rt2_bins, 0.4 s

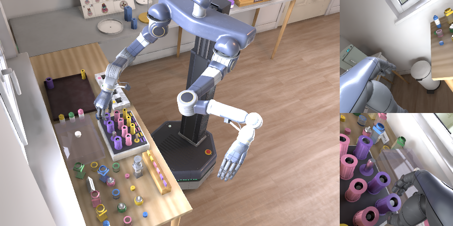R 525 -173 124, -1 1 -100, 98 22 0, 41, tips 15 19 124, 24 75 125, 6 75 125, -10 41 60, -21 39 55. L 455 511 242, 20 2 -98, -97 -10 -20, 96, tips 15 12 123, 21 -106 124, 4 -106 125, -13 -107 122, -28 -104 102. Base. Camera 1263 762 1442, -55 -39 -74, -64 77 7

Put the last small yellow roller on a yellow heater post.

0 110 86 164 128 128 121 175 129 136 127 128 123 128 128 124 128 127 128 129 129 127 131 128 128 128 128 128 128 0 128 128 128 128 128 128 128 128 128 128 128 128 128 128 128 128 128 128
